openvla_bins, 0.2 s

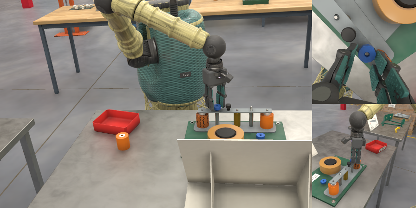R 235 -5 1427, 9 89 44, -93 24 -30, 36. Camera 754, -10 -89 -44

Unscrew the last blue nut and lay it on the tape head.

133 127 128 136 206 167 83
